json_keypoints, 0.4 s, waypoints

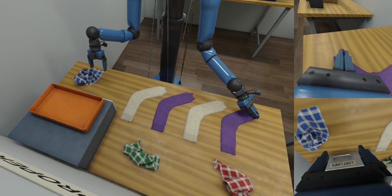R 452 -377 174, 31 0 -95, 0 100 0, 94. L 419 669 56, 40 78 -49, 89 -46 0, 6. Base. Camera 1004 201 885, -50 -21 -84, -33 94 -4
{"right": {"points": [414.5, -376.2, 288.0, 452.0, -433.6, 174.2, 451.8, -319.6, 173.8]}, "left": {"points": [370.4, 576.2, 114.3, 430.4, 663.2, 55.9, 407.3, 675.2, 56.0]}, "base": [0.0, 0.0, 0.000]}

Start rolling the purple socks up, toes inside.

{"right": {"points": [414.5, -376.3, 287.7, 452.0, -433.6, 173.9, 451.8, -319.6, 173.5]}, "left": {"points": [396.4, 560.3, 163.5, 455.2, 651.2, 110.6, 435.2, 661.4, 110.7]}, "base": [0.0, -0.1, 0.000]}
